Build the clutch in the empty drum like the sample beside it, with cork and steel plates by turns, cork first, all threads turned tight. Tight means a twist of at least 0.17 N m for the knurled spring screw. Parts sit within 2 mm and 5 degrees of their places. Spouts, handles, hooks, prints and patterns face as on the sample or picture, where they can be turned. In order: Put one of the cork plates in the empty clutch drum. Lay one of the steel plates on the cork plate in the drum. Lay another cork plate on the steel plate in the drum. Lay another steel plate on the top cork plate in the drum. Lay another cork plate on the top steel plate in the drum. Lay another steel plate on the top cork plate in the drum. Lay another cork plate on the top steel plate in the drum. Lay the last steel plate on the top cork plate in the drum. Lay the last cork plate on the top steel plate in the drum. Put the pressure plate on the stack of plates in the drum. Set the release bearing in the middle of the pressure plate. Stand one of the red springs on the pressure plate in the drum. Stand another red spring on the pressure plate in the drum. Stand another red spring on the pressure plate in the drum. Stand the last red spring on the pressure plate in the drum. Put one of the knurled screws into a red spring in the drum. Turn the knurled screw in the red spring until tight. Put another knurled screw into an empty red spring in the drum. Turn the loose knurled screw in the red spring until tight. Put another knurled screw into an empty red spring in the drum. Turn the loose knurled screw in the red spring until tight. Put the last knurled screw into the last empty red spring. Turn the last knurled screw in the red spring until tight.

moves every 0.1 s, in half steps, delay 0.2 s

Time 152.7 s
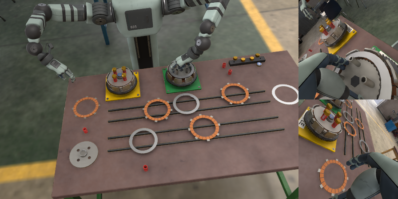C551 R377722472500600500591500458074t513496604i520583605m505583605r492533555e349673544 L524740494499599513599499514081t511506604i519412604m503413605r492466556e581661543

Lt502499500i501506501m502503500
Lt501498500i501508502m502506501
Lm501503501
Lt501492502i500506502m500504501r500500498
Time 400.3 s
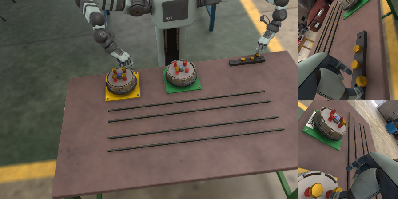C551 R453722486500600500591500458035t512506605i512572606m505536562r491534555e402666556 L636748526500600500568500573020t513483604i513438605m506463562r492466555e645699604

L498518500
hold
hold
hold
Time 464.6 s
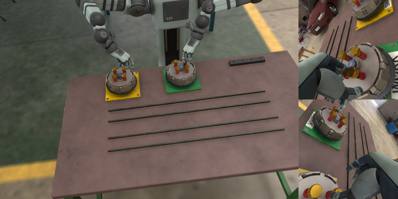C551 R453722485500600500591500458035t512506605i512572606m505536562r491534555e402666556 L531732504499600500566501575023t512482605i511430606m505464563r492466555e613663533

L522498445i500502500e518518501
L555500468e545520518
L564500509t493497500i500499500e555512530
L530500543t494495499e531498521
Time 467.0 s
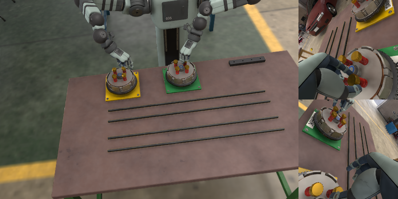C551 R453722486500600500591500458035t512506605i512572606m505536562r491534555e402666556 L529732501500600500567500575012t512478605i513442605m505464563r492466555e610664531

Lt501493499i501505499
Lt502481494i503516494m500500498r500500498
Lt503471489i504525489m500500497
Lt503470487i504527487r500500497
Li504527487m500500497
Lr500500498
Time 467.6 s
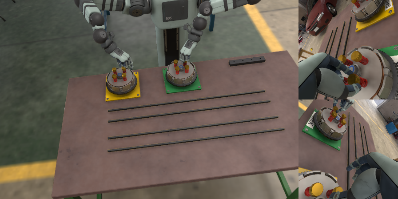C551 R453722486500600500591500458035t512506605i512572606m505536562r491534555e402666556 L529732501500600500566500575008t513475604i515446605m505464560r492466554e610664531

Lt504471487m500500497r500500498
Lr500500498
L502498500500502500500
L502498500500514500500m500500497r500500498
L502498500500526500500
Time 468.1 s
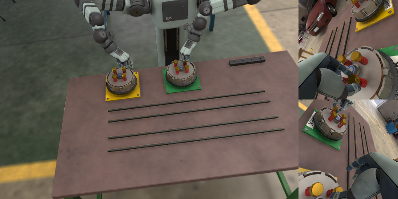C551 R453722486500600500591500458035t512506605i512572606m505536562r491534555e402666556 L529732501500600500567500575008t512475604i513446605m505464557r492466550e610664531

L502500500500530500500e522524503
L502500500500530502500m500499499r500499499
L500498500500532502500
L500498500500532500500t499471487m500499499r500499499
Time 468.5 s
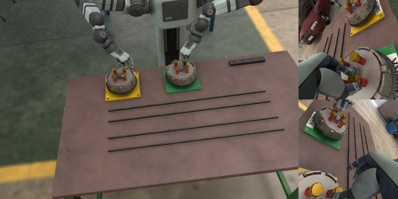C551 R453722486500600500591500458035t512506605i512572606m505536562r491534555e402666556 L529732501500600500577500563008t515475604i513446605m506464554r492466549e613667531

L500498500500532500500
L500498500500532500500
L500498500500532500500t496472487i505527487r500499499
L500498500500532502500
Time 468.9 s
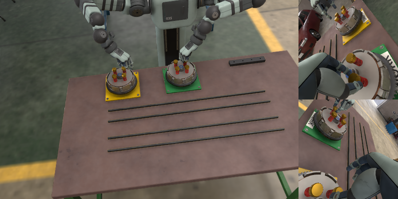C551 R453722486500600500591500458035t512506605i512572606m505536562r491534555e402666556 L529732500500600500590500543008t518475604i513446605m506462553r492465548e615669532

L500498500500532502500
L500498500500532500500
L498498500498534500500t493472488i505528487
L498498500498532500500e488504489
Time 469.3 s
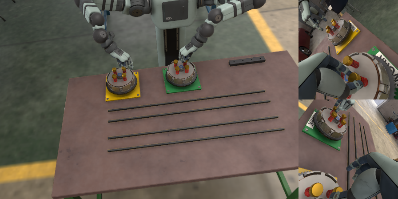C551 R453722486500600500591500458035t512506605i512572606m505536562r491534555e402666556 L529732500500600500598500521008t519475604i513446605m506462553r492464547e615670531

L500498500500518500500t491472487
hold
L500498500500502500500t489472487i505528486
hold
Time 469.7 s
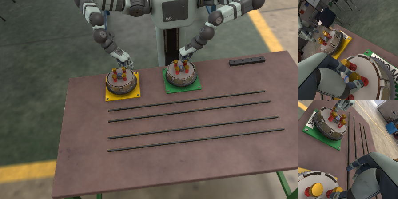C551 R453722486500600500591500458035t512506605i512572606m505536562r491534555e402666556 L529732500500600500600500501008t521475604i513446605m506462553r492464547e613671530

L500498500500498500500t495478492i504522491
L500498500500486500500t496493498i501508498
L500498500500472500500t500501500i500499500
L500498502500464500500
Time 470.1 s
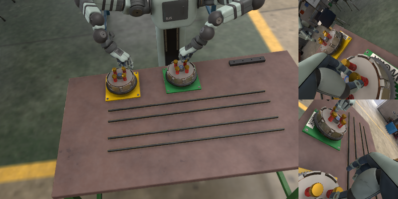C551 R453722486500600500591500458035t512506605i512572606m505536562r491534555e402666556 L529732500500600500600500503008t521475604i513446605m506462553r492464547e613671530

L500498502500462500500t499500500i500499500
L500494502500462500500i500499500
L500486502500466500500t500501499i500497500
L500470502498478500500t498506499i500493500m500501503r500501502
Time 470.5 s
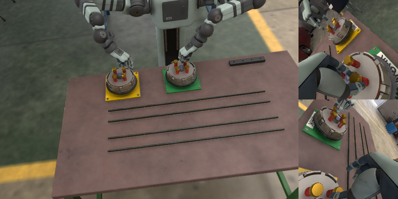C551 R453722486500600500591500458035t512506605i512572606m505536562r491534555e402666556 L529732500500600500596500529013t521479605i513445605m506462553r492464547e615670531

L504456504t495510499i500490500m500500505r500501504e500480510
L516442505t494511500i500488500m500500505r500501504e509482516
L534432505t495511500i500488500m500500505r500501505
L564442507t497510500i500488500m500501504r500501504
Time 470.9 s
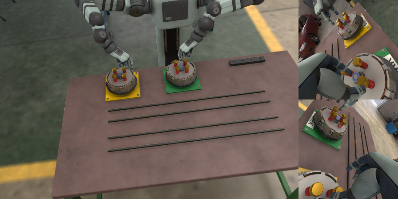C551 R452722486500600500591500458035t512506605i512572606m505536562r491534555e402666556 L529725500500600500591500541024t517486604i513436605m506463556r492465549e615666533

L592460510502498500500i500493500m500501503r500501504
L604472512m500500502
L604478512
L594482512
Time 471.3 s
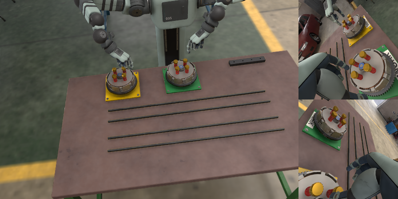C551 R453722486500600500591500458035t512506605i512572606m505536562r491534555e402666556 L545714501500600500591500542041t513497604i513424605m506464561r492466555e624664543

L582484510
L566486507e525518533
L546490506
L524494505
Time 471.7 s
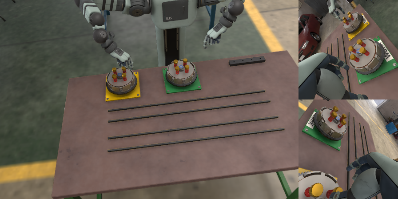C551 R453722486500600500591500458035t512506605i512572606m505536562r491534555e402666556 L564710503500600500591500542042t513498604i513423605m505463562r492466555e635667557

L508496502
L500500502500498500500
hold
hold
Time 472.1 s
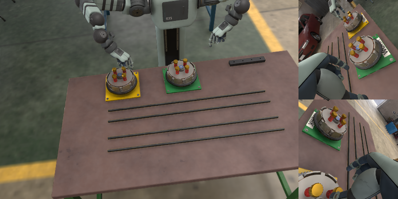C551 R453722486500600500591500458035t512506605i512572606m505536562r491534555e402666556 L569709503500600500591500542042t513498604i513423605m505463562r492466555e637669560

hold
hold
hold
hold
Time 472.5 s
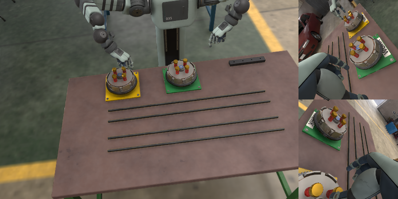C551 R453722486500600500591500458035t512506605i512572606m505536562r491534555e402666556 L569709503500600500590500543042t513498604i513423605m505463562r492466555e637669560

hold
hold
hold
hold
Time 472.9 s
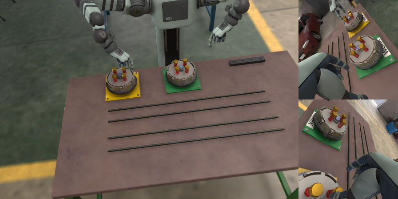C551 R453722486500600500591500458035t512506605i512572606m505536562r491534555e402666556 L569709503500600500590500543042t513498604i513423605m505463562r492466555e637669560

done
